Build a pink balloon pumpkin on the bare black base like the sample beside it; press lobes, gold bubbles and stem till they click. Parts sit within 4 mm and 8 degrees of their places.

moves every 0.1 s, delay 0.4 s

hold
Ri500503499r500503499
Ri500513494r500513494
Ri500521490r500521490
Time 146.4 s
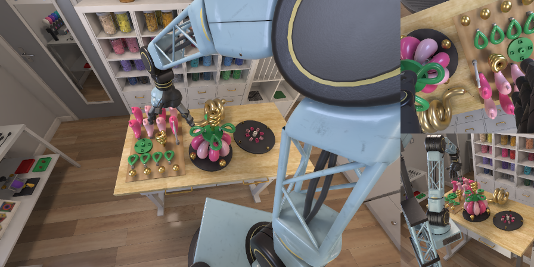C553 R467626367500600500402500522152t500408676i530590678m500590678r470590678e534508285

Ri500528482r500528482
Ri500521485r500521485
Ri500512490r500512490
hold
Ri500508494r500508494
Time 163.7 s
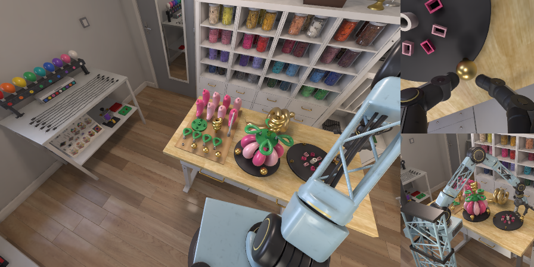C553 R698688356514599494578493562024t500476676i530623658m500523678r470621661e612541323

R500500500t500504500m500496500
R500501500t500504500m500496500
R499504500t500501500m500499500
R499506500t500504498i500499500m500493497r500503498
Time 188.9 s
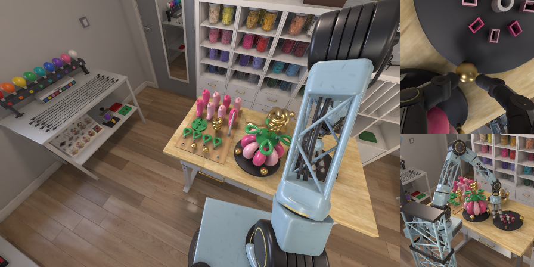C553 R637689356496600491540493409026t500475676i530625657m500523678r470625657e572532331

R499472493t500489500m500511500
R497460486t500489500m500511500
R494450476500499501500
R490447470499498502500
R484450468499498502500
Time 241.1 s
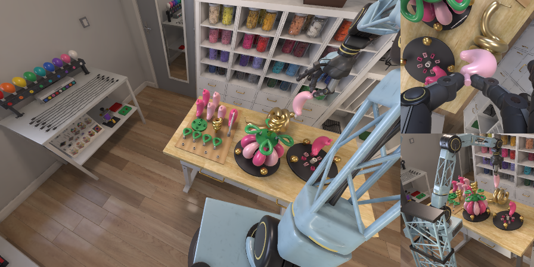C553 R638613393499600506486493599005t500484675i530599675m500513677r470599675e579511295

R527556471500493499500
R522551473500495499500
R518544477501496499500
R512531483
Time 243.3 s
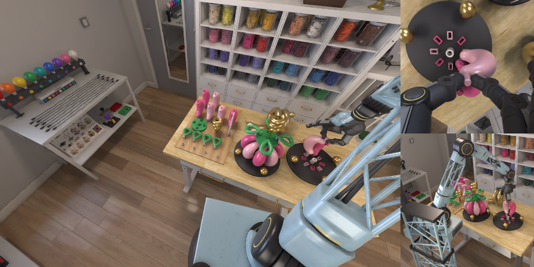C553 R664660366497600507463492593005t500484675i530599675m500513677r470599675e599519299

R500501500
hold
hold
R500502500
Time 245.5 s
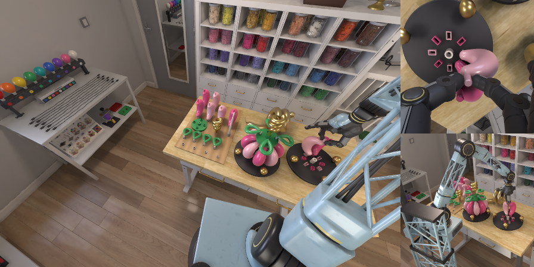C553 R665663366497600508463491593009t500483675i530599675m500516677r470599675e601520301

Ri500519488m500507501r500514491
R500499500t500496501i500518487m500503501r500514491
R500495500i500512491r500512491
R500489500i500509493r500511491
R496485502i500506495r500506495
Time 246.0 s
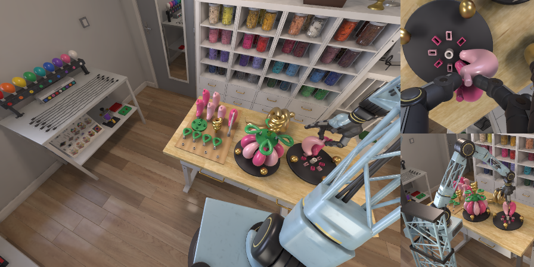C553 R664663366497600508463492593019t500478675i530605672m500520677r470605672e600520301

R491483505r500505496
R478482513500502500500i500502498r500505496
R466481521499503500500r500504496
R454480528499504500500r500503497
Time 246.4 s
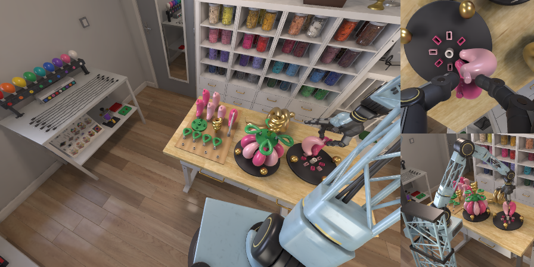C553 R664659366497600508463491593024t500476676i530623658m500522678r470619662e598518299

R447480532499504500500
R444480533500505500500
R444481534500505500500e471494503
R443482534500506501500e473496504
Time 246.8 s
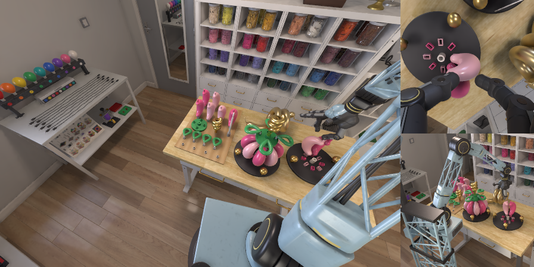C553 R654653372498600508466492594024t500476676i530622659m500522678r470623659e593516298

R443483535499506501500
R444485536499507500500
R444488537499509500500
R445495539500511500500
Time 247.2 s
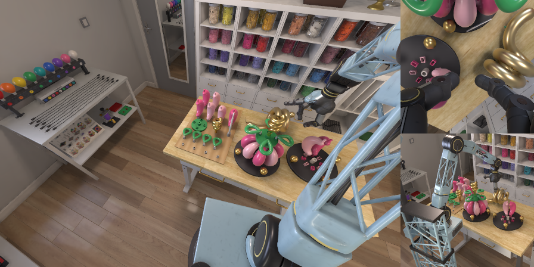C553 R631644386499600507473492596024t500476676i530622659m500522678r470624657e581513298

R445501540499513501500
R446506541499512501500
R446508541500510500500
R446508541500509500500
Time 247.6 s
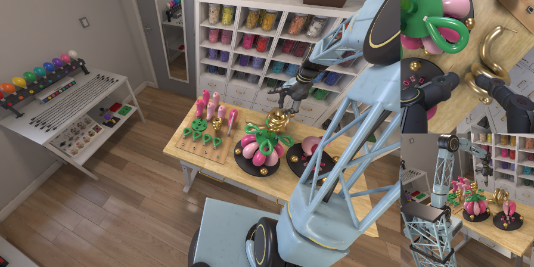C553 R607639401500600506485494599024t500476676i530622659m500522678r470624657e571513302

R446507540500509500500
R446508541500511501500
R446508540500512501500
R446509540500511501500i500503497
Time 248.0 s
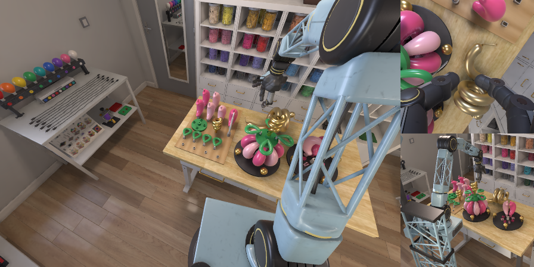C553 R584641417500600504501496600024t500476676i530622659m500522678r470624657e563517312

R446511540500508500500
R446512541500507500500
R446512541500506501500e472534531
R447511540501506501500i500504496
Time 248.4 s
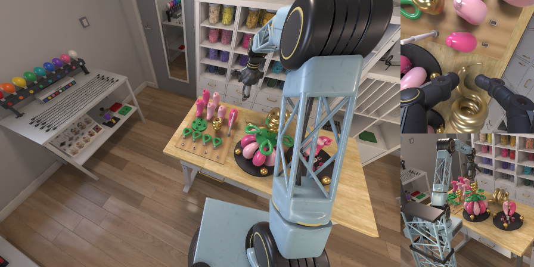C553 R559645436500600503519497598024t500476676i530622659m500522678r470624657e551528329

R447512540501505500500
R448512539501505500500
R449513538500505501500
R455513534500504501500
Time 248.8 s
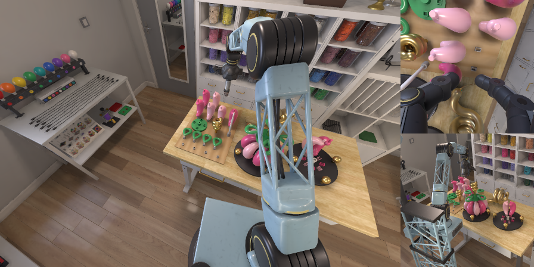C553 R536649453500600502528498596024t500476676i530622659m500522678r470624657e540543342

R461513530501503501500
R473511521501503500500
R484508513
R493504506
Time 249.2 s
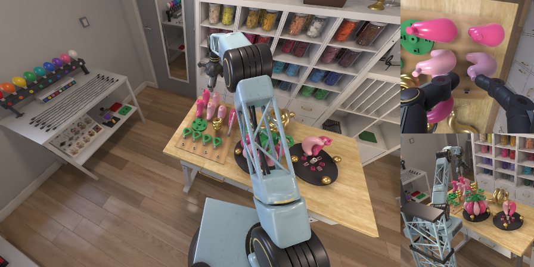C553 R515654468501600501535499594024t500476676i530622659m500522678r470624657e530563355

hold
hold
hold
hold
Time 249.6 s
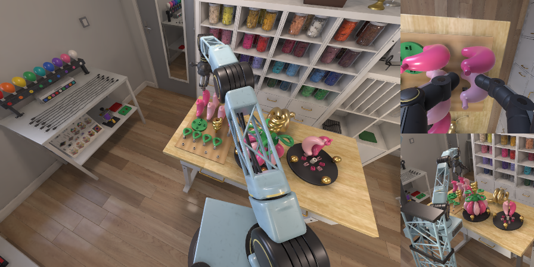C553 R506658475501600501538498593024t500476676i530622659m500522678r470624657e527576361

R501506500
R500512500t500502500i500502498m500499500
R500516501499501500500t500505500m500496500
R500515501t500505500
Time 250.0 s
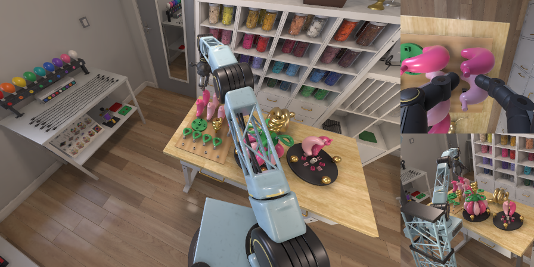C553 R506658475501600502538498593024t500476676i530622659m500522678r470624657e527575361

R501510500t500505500i500503497m500496500
Rt500505500m500496500
Rt500505500m500496500
Rt500505500m500496500
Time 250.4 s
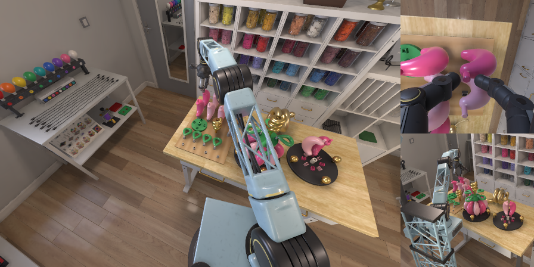C553 R506663475501600501538499592019t500478676i530621660m500521678r470624657e527577361

Rt500501500m500495500
R500500500t500506497i500503497m500490496r500498502
Rt500513494i500499501m500480491r500493506
Rt500520491i500495504m500473486
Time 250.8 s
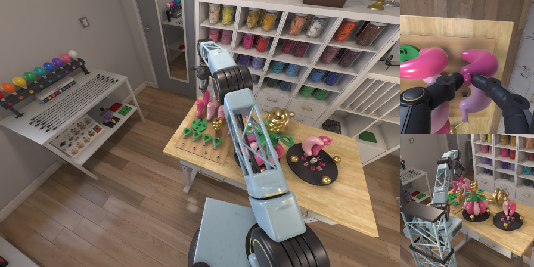C553 R506665475501600501538499592010t500483676i530621661m500516678r470624657e527578362

Rt500519491i500493505r500492506
Ri500492506m500473487r500492506
R500499500i500492506r500492506
R500494500i500492505r500492505
R500488499i500495503r500492505
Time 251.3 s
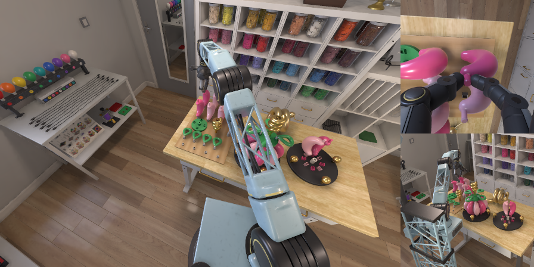C553 R506665475501600501538499592006t500485675i530617664m500514677r470619662e527578362

R501480499i500498501r500492505
R501473499500499500500i500496502r500492505
R503462496500497500500i500495503r500492505
R505451491500495500500
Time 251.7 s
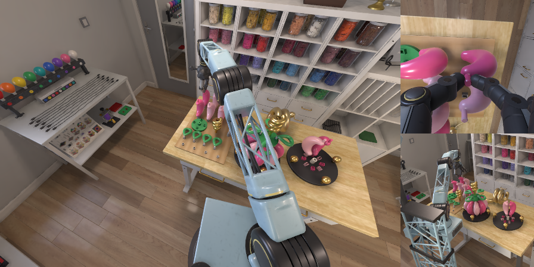C553 R506664475501600501538499592006t500485675i530609670m500514677r470611668e527578362

R509441482500491500500i500496502m500473486
R513439475500486500500
R517444470501483500500e506446467
R520451467501482500500i500498501r500500499
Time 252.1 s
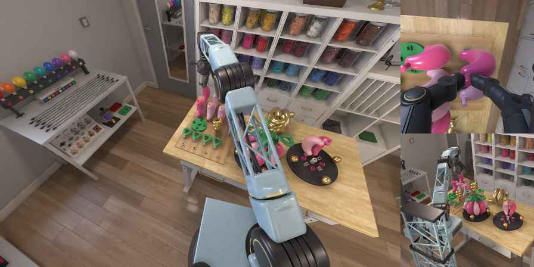C553 R507653474501600501537499593006t500485675i530604672m500514677r470601674e528574360

R522457464500481499500
R526462463500481499500
R530466461500481500500i500498501r500497501
R536467458500481500500
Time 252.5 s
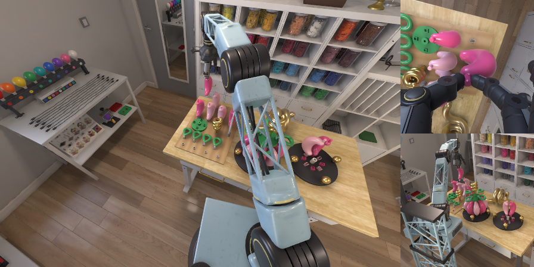C553 R513627464500600503516497599006t500485675i530600674m500514677r470598675e531549345

R543470457500483500500
R550477459499487500500
R556485463499492500500
R561492468499496499500
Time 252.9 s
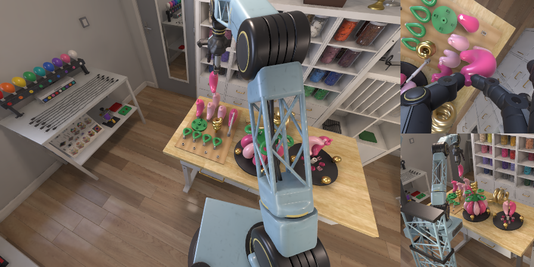C553 R522613450500600504492496600006t500485675i530598675m500514677r470598675e537534333

R563496471499497499500
R563498472499497500500
R563498471499496500500
R563497470500494500500
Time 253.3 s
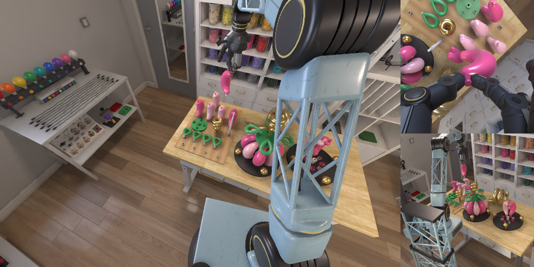C553 R542603434498600505472495596006t500485675i530597676m500514677r470595676e548519316

R562498468500491500500
R561500465500490500500
R559503463500488499500
R556506460500487499500
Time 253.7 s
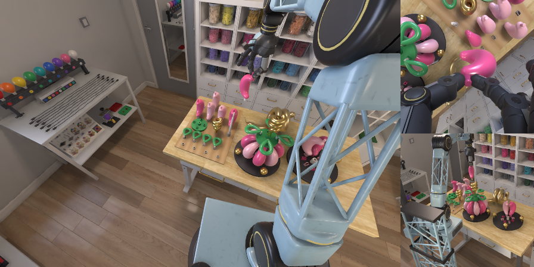C553 R568602422498600504467495594006t500485675i530597676m500514677r470595676e557513305

R552511458500487500500
R549517456500486500500
R546523455500486500500
R542529454500486500500
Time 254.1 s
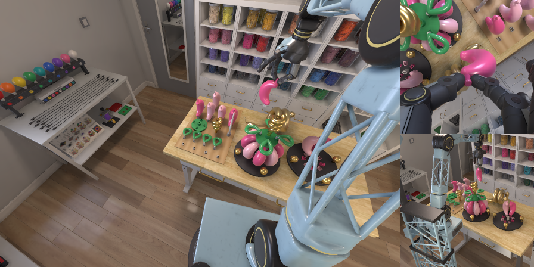C553 R596602406497600505451494587006t500485675i530597676m500514677r470595676e566508293

R540534456500486500500
R540538459500486500500
R540542463500486500500e512502505
R541545468500486500500
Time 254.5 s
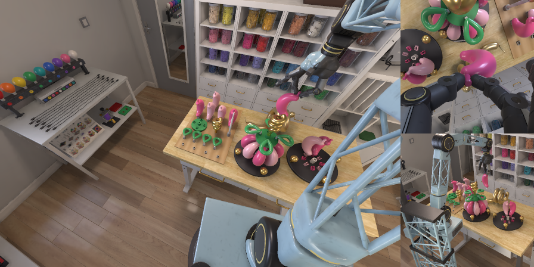C553 R617610387496600505435493576006t500485675i530597676m500514677r470595676e570506285

R541547474500486499500
R543549479500487499500
R542548483500488500500
R538544487500490500500
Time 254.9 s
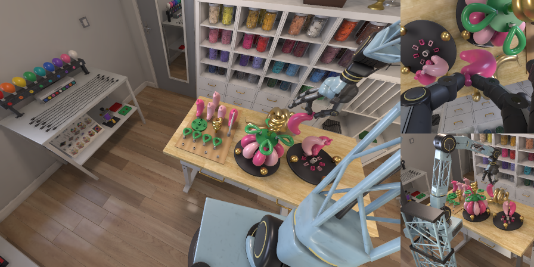C553 R631624372494600505423492563006t500485675i530597676m500514677r470595676e574506284

R530536491500493500500
R519524495500496499500
R511513497500498499500
R504505499
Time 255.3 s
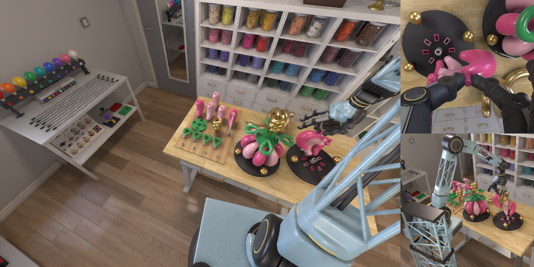C553 R649645363493600504412492547006t500485675i530597676m500514677r470595676e585511292

hold
hold
R500499500
hold
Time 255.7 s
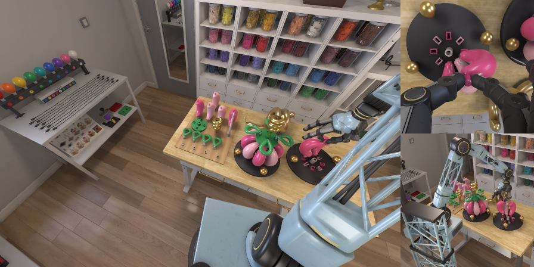C553 R658656360492600503409492540006t500485675i530597676m500514677r470595676e594516298

hold
R501501499501499500500
R502503499501499501500
R502505499
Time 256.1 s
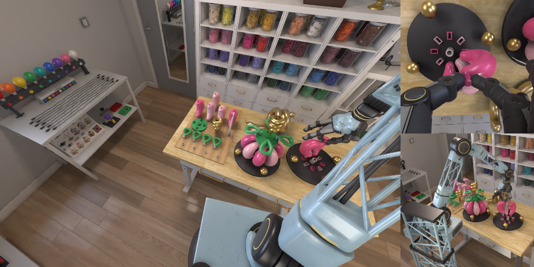C553 R658656360493600503409492540006t500485675i530597676m500514677r470595676e594516298

R501506500
R500505500
R499504500
R500505500
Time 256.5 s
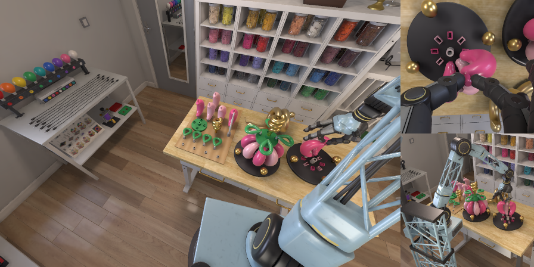C553 R659658360492600504408491539006t500485675i530597676m500514677r470595676e595517298

R500506500
R500506500
R500505500
R500504500
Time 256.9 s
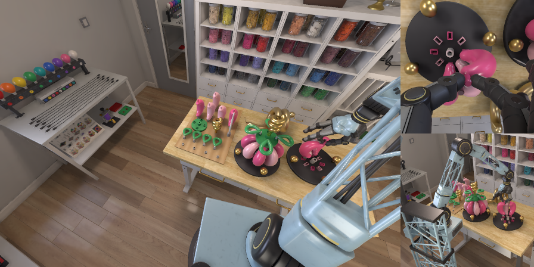C553 R659660360492600504408491539006t500485675i530597676m500514677r470595676e596518299

hold
hold
hold
R500502500
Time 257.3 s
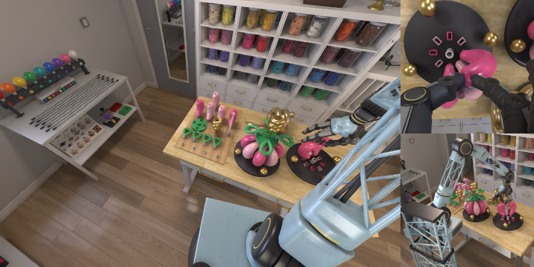C553 R659662360492600504408491539006t500485675i530597676m500514677r470595676e597518300

R500505500
R500506500
R500507500t500516493i500499500m500472486
R500509500
R500511500
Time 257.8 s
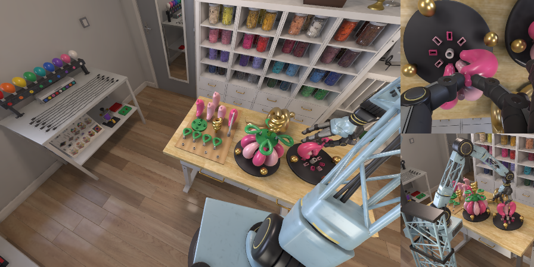C553 R659663360492600504408491539006t500485675i530597676m500515677r470595676e597519300

R500513500t500517492i500498500m500472487
R499515500
hold
hold
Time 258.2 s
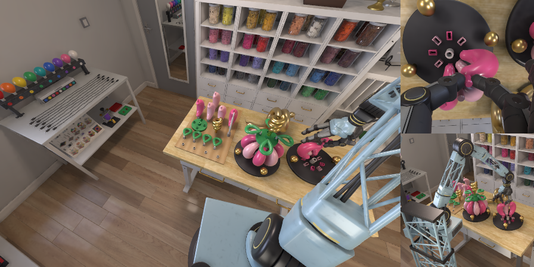C553 R659663360492600504408491539006t500486675i530596676m500515677r470595676e598519301

hold
R500510500t500508497m500485495
R499506500t500500501m500499500
R499503500t500499500m500500501
R499500500t500499500m500500501
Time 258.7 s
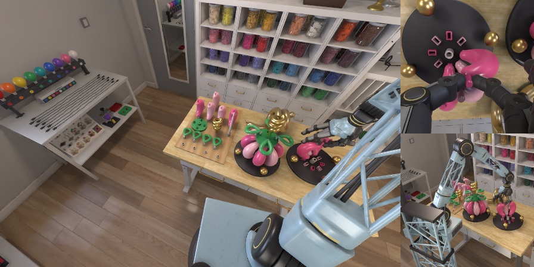C553 R660664361492600505408490539006t500486674i530594676m500515676r470595676e599519301

R500499500500500500500t500499499m500501500
Rt500499500i500502499r500502499
Rt500496500m500503499
Rt500496500
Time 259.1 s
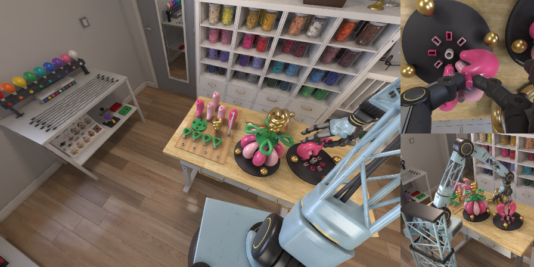C553 R659663360492600504408491539009t500485675i530594676m500517677r470595676e598519301

Rt500497500
R500499500t500496501i500511495m500501501r500511494
R500495500t500496501i500515492m500501501r500519489
R499489500t500496501i500521488m500501501r500520488
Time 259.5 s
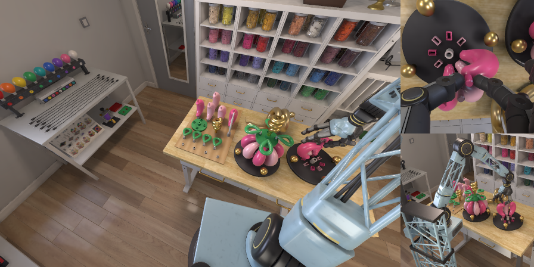C553 R659663360491600504408490539015t500482674i530595675m500520676r470596675e598519300

R498484501500501500500t500496501i500518487m500501501r500517488
R494481505500503500500i500513490r500511492
R485476513500507500500i500508493r500507494
R475471522500512499500i500505496r500504497
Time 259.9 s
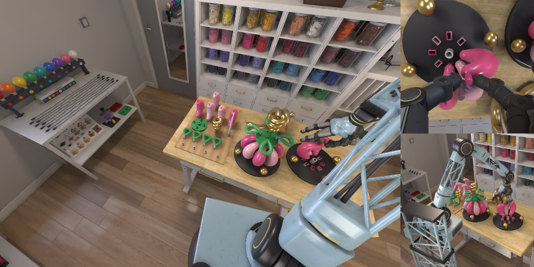C553 R659662360491600504408491539019t500479675i530606670m500521677r470609669e598519300

R465467530499516499500r500501499
R458466535499518499500r500504496e467491499
R455469538499519499500r500503497e468493501
R452473540499520500500
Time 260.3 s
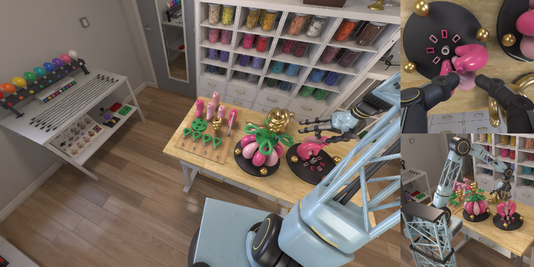C553 R653651365492600505413491548023t500476676i530623658m500522678r470622660e590515297

R451480541499520500500r500504497
R449487541499519500500
R448496541500518500500r500502498
R447503541500517500500
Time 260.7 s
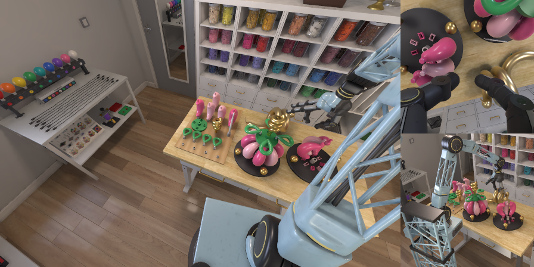C553 R638640378495600505426493567023t500476676i530624657m500522678r470622659e580512296

R448509541500516500500
R448512542500515500500
R447512542500515500500
R448511541500515500500e475515529
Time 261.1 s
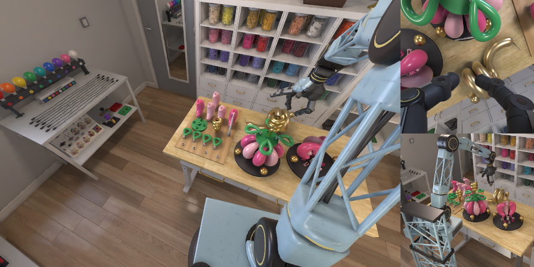C553 R616635395497600505448494585023t500476676i530624657m500522678r470625656e571512300

R448511542500514500500
R448511542500514500500
R449512542500514500500
R449512541500515500500
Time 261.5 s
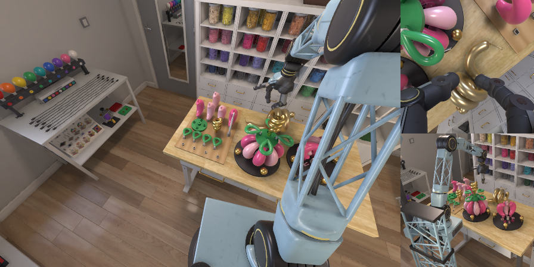C553 R591640415499600504471496596023t500476676i530624657m500522678r470625657e560518314

R448513541500515501500
R448513542500515501500
R449513542500515500500
R449513542500516500500
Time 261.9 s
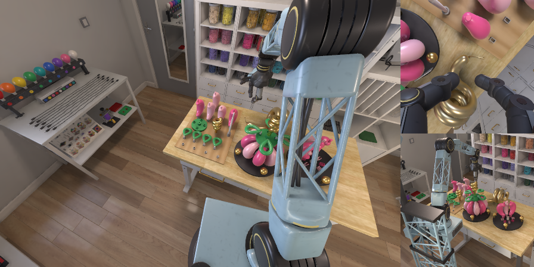C553 R570645432500600503491497600023t500476676i530624657m500522678r470625657e550527327

R448514541500516501500e471539530
R451514540501515501500
R456514536501513500500
R463513530500511500500
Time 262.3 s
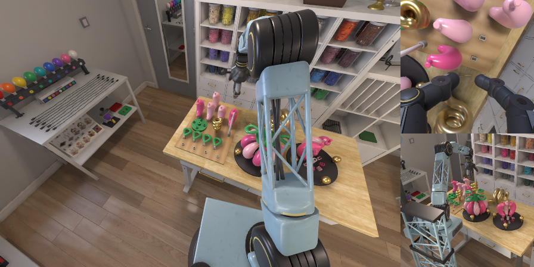C553 R551650447501600502511498599023t500476676i530624657m500522678r470625657e541537337

R475511521500508501500
R486509512501505501500
R495504505
hold
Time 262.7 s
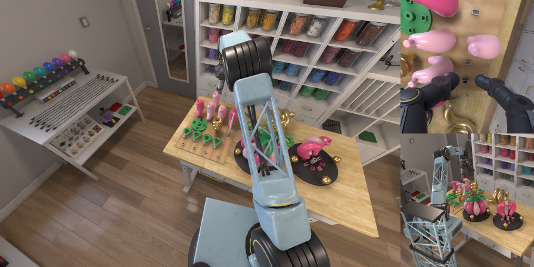C553 R529656464501600501533499594023t500476676i530624657m500522678r470625657e529558351

hold
hold
hold
hold
